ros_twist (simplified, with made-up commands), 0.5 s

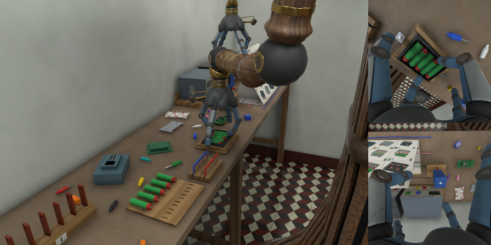R 517 -542 281, 0 0 -100, 71 71 0, 121, tips 0 -70 179, 146 0 158, 0 70 179, -146 0 158. L 414 -130 49, 0 0 -100, 100 1 0, 63, tips 0 41 179, 117 0 177, 0 -41 179, -115 0 177. Base. Camera 34 820 513, 46 -80 -39, -88 -47 -5

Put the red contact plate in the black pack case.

right_twist: {linear: {x: 0.000, y: 0.000, z: 0.000}, angular: {x: 0.00, y: 0.00, z: 0.00}}
right_gripper: {position: 0.121}
right_thumb: {thumb_x: 0.000, thumb_y: 0.000, thumb_z: 0.000}
right_index: {index_x: 0.000, index_y: 0.000, index_z: 0.000}
right_middle: {middle_x: 0.000, middle_y: 0.000, middle_z: 0.000}
right_ring: {ring_x: 0.000, ring_y: 0.000, ring_z: 0.000}
left_twist: {linear: {x: 0.000, y: 0.000, z: 0.000}, angular: {x: 0.00, y: 0.00, z: 0.00}}
left_gripper: {position: 0.069}
left_thumb: {thumb_x: 0.000, thumb_y: 0.005, thumb_z: 0.000}
left_index: {index_x: 0.050, index_y: 0.000, index_z: -0.032}
left_middle: {middle_x: 0.000, middle_y: -0.003, middle_z: 0.000}
left_ring: {ring_x: -0.053, ring_y: 0.000, ring_z: -0.032}
cmd_vel: {linear: {x: 0.000, y: 0.000}, angular: {z: 0.000}}
